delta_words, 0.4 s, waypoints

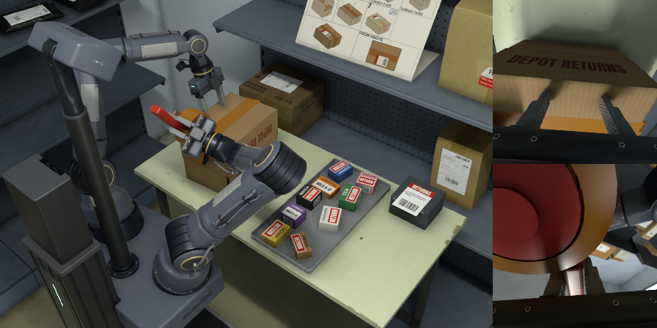R -260 890 1209, -87 -31 39, -50 55 -67, 22. L -155 1011 1435, 18 97 -13, 60 0 80, 69. Base. Camera 1218, -3 66 75, 100 5 0

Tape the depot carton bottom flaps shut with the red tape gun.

R right 4 up 17 near 67 tipaway 8 ccw 1 tipright 3 close 22 L left 1 down 6 tipaway 0 open 1 B500500500
